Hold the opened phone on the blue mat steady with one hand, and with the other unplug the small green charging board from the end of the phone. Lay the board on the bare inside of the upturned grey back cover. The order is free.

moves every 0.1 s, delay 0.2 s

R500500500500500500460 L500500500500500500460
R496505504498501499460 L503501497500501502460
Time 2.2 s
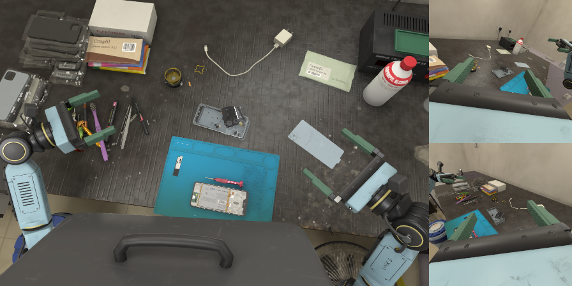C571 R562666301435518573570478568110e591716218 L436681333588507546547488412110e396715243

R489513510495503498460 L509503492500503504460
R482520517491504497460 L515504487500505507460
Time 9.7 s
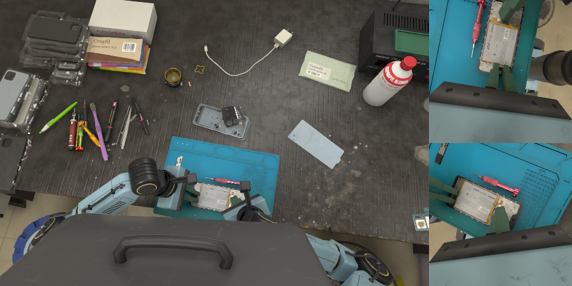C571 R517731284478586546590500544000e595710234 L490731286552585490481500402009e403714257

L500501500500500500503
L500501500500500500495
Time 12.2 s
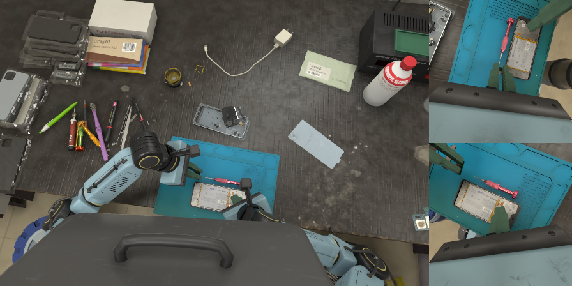C571 R517725284478587545590500544000e593709238 L493722305553585494489500401008e411710270

L505500536500495500500
L505501535500496500500
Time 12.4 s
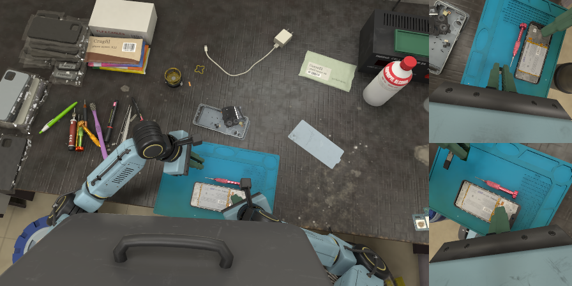C571 R517725284478587545590500544000e593709238 L494722311553585496491500400008e412709271

L505502535500496500500
L505503536501495500500
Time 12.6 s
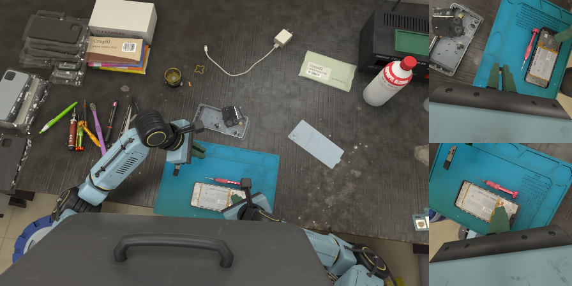C571 R517725284478587545590500544000e593709238 L496722318553585497495500400008e415707275

L505504536501495500500
L505505535500495500500
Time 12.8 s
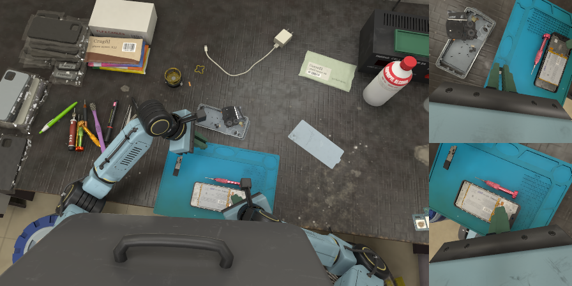C571 R517725284479587545590500544000e593709238 L497723328553585499499500400008e420704280

L505507534500495500500
L504508530501496500500
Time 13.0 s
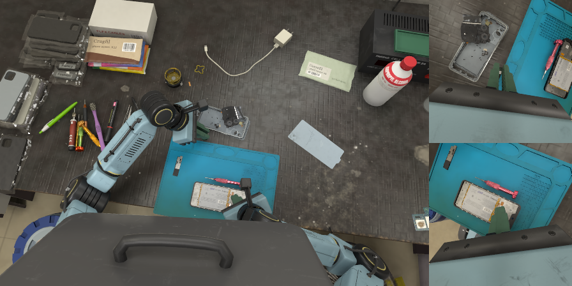C571 R517725284479587545590500544000e593709238 L498724336553585501503500400008e423702283

L503508525501497500500
L503508518
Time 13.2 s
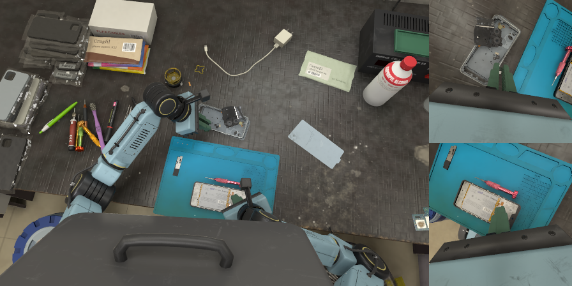C571 R517725284479587545590500544000e593709238 L499726343553585503506500400008e426700285

L502507512
L501504506
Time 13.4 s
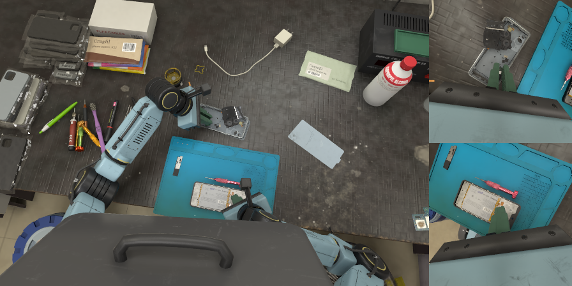C571 R517725284479587545590500544000e593709238 L500727347553585504507500400008e428699286

hold
L500500500500499501500
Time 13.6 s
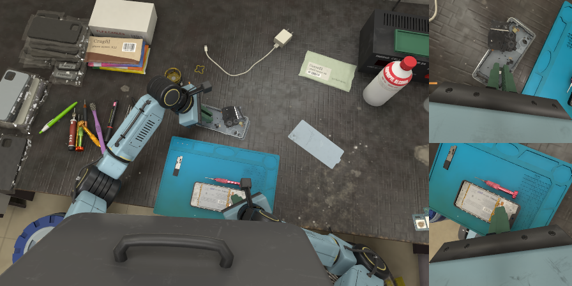C571 R517725284478587545590500544000e593709238 L500728349553585504507500400008e430698287

hold
L500500500500500500500
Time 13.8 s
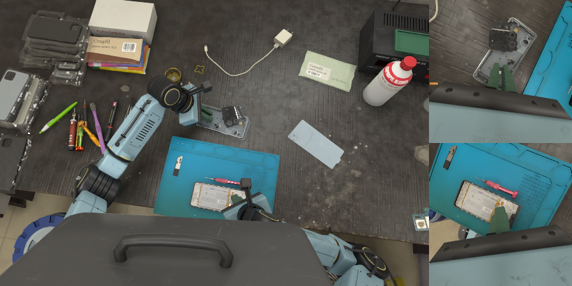C571 R517725284478587545590500544000e593709238 L500729349553585504507500400008e430698287

hold
hold
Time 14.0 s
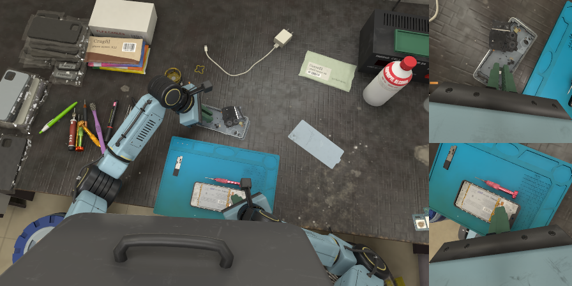C571 R517725284478587545590500544000e593709238 L500728349552585504508500400008e430698287

hold
L499501500
L497503501
L497504501
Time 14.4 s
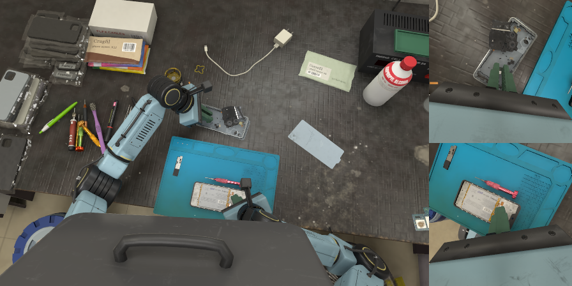C571 R517725284478587545590500544000e593709238 L500729349552585504508500400008e430698287

L498503501
L499503501
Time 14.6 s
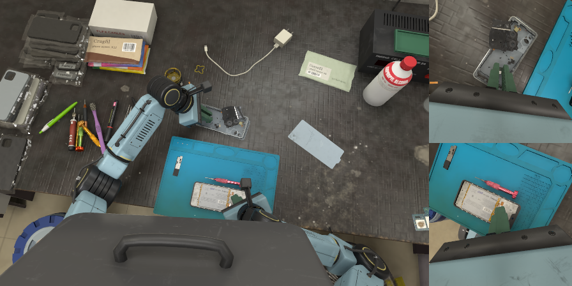C571 R517725284478587545590500544000e593709238 L499729349552585504508500400008e429698287

L499504501
L499505501
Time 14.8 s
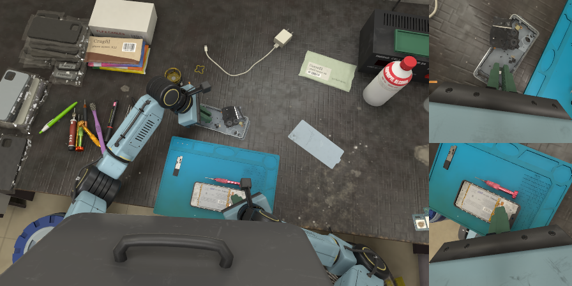C571 R517725284478587545590500544000e593709238 L499730349552585504508500400008e429698287

L500505500
L500505500
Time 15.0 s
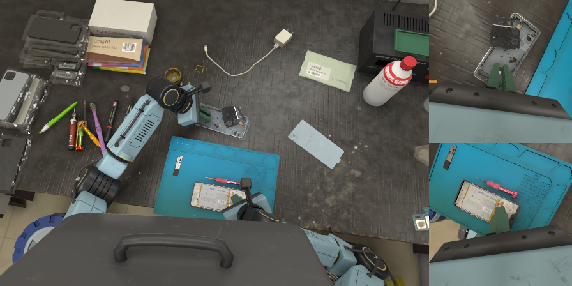C571 R517725284478587545590500544000e593709238 L499731350552585504508500400008e429698287

L500500500
hold
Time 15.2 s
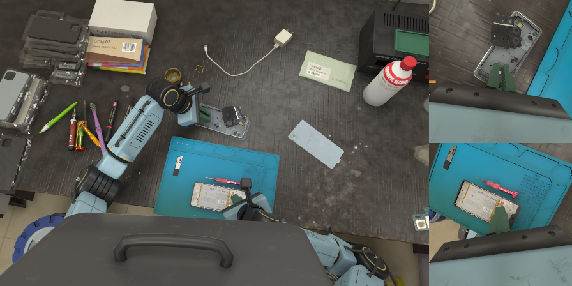C571 R517725284478587545590500544000e593709238 L499732350553585504508501400008e429698286

hold
hold
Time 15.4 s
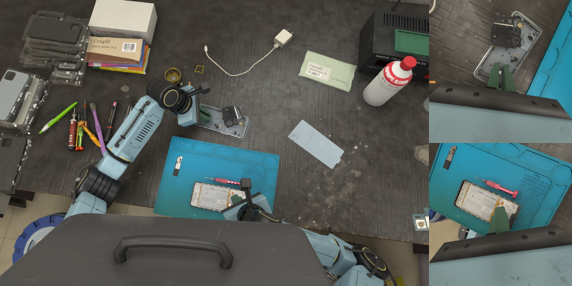C571 R517725284478587545590500544000e593709238 L499732350552585504508500400008e429698287

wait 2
L500500500500500500506
hold
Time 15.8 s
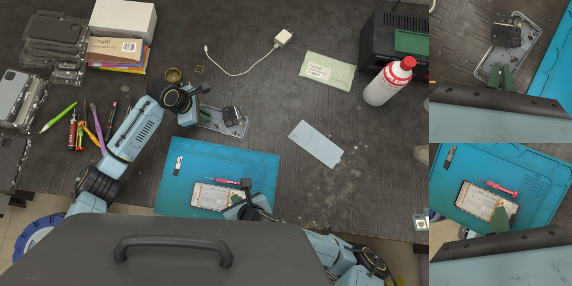C571 R517725284478587545590500544000e593709238 L499732350552585504508500400008e429698287

hold
hold
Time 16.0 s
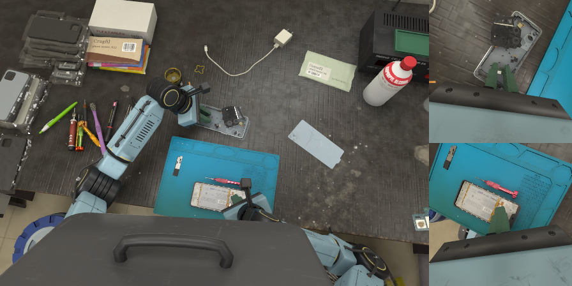C571 R517725284478587545590500544000e593709238 L499732350552585504508500400014e429698287

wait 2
L500496500
L499491500
L497484500
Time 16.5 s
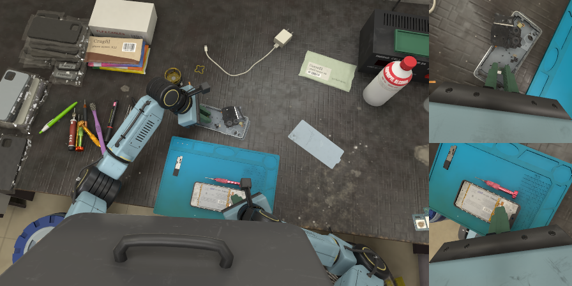C571 R517725284478587545590500544000e593709238 L499732350552585504508500400014e429698287

L495478499500500500540
L491472499500500500540
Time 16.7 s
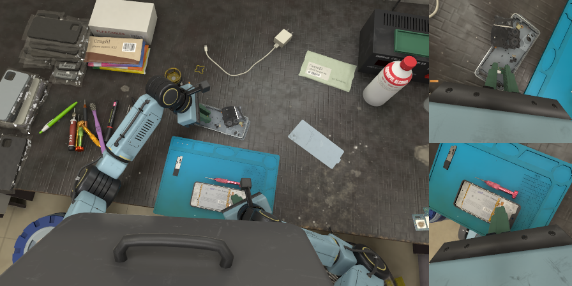C571 R517725284478587545590500544000e593709238 L498729350552585504508500400014e429698287

L488468499500500500540
L486466499500500500528
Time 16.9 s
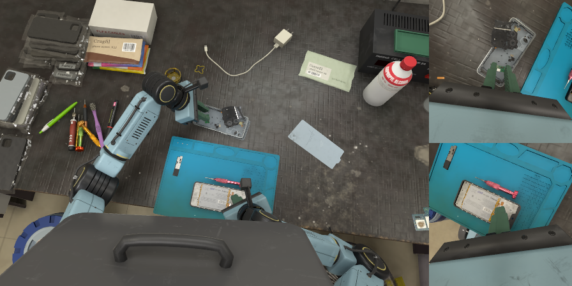C571 R517725284478587545590500544000e593709238 L496722349552585504508500400032e427696288

L486468499
L487472499
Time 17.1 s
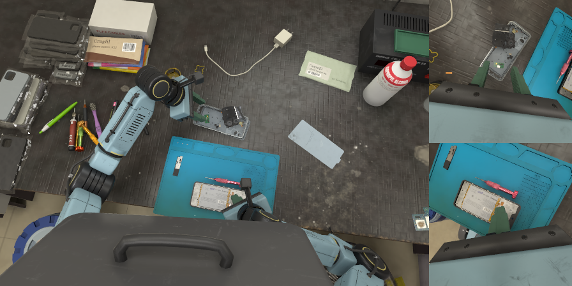C571 R517725284478587545590500544000e593709238 L494716349552585505508501400054e426695289

L488476499
L491482499
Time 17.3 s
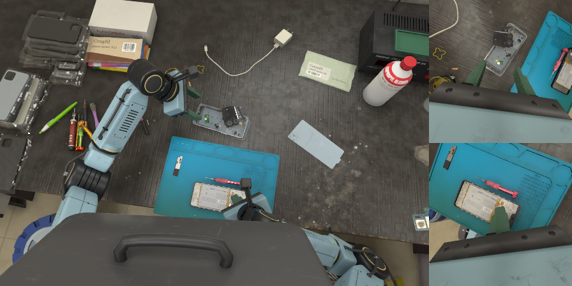C571 R517725284478587545590500544000e593709238 L491708349552585505508501400060e423692291

L494488500
L497494500
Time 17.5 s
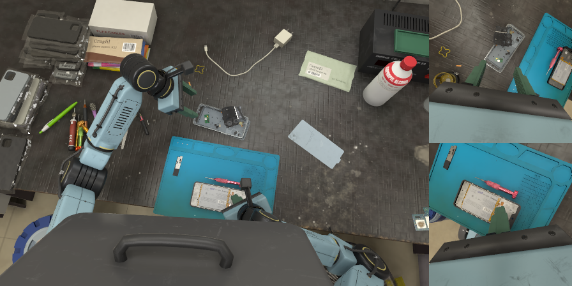C571 R517725284478587545590500544000e593709238 L488704349552585505508501400060e422691291

hold
hold
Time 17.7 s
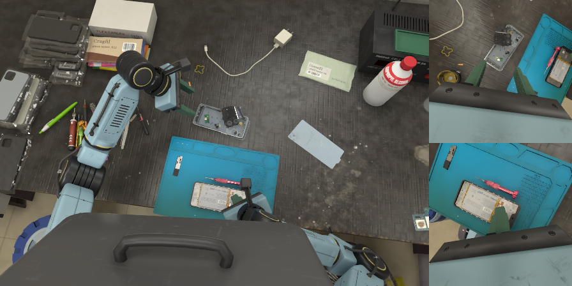C571 R517725284478587545590500544000e593709238 L488702349552585504508500400060e422690292

hold
hold
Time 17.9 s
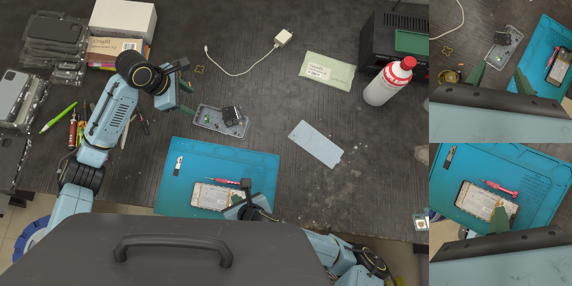C571 R517725284478587545590500544000e593709238 L488702349552585504508500400060e422690292

hold
hold
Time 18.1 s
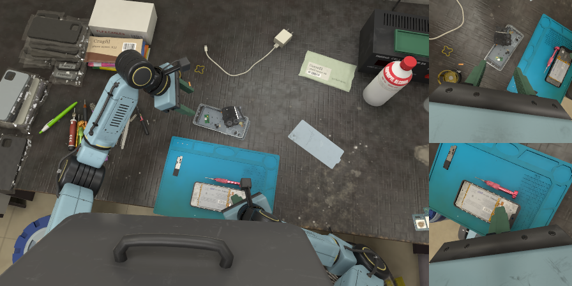C571 R517725284478587545590500544000e593709238 L488702349552585504508500400060e422690292

hold
hold
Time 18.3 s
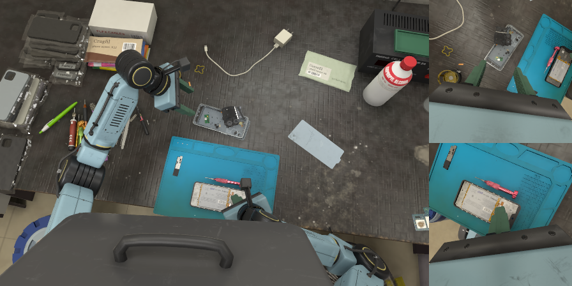C571 R517725284478587545590500544000e593709238 L488702349552585504508500400060e422690292

hold
hold
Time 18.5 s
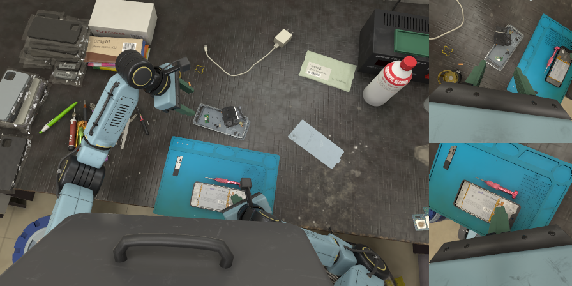C571 R517725284478587545590500544000e593709238 L488702349552585504508500400060e422690292

done
